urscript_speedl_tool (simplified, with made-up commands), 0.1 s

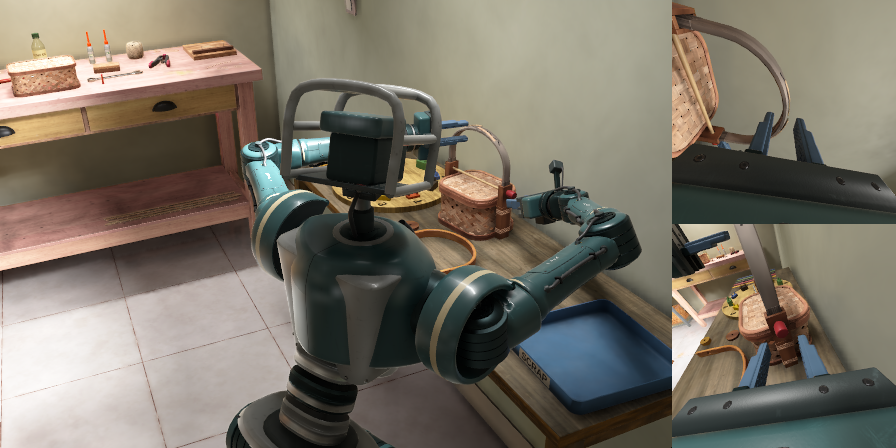R 410 753 1538, -34 35 88, 93 0 36, 40. L 287 617 1668, 97 0 23, 0 -100 0, 29. Base. Camera 876, -2 46 89, 100 4 0

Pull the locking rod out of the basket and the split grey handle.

right: speedl(in_tool([0.000, 0.000, 0.000, 0.00, 0.00, 0.00]), a=5)
right: rq_move(163)
left: speedl(in_tool([-0.019, -0.006, 0.077, 0.00, 0.00, 0.00]), a=5)
left: rq_move(199)
set_base([0.000, 0.000, 0.00])
